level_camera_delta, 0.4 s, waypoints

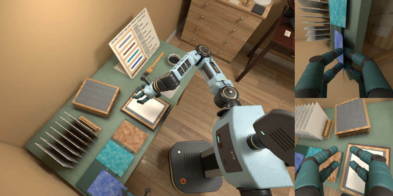R -19 801 416, -67 74 1, 32 28 90, 24, tips 18 -20 131, 19 20 131, -19 20 131, -19 -20 131. L -89 996 -51, -80 40 44, 35 92 -19, 0, tips 19 6 132, 19 -10 132, -19 -9 131, -19 6 132. Base. Camera 1853, 3 89 45, 100 -4 0

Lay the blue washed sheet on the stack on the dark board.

R500500500500500500501t500500500i500500500m500499500r500500500 L484440511492500484500t500497499i500504499m500507500r500494499 B500500500
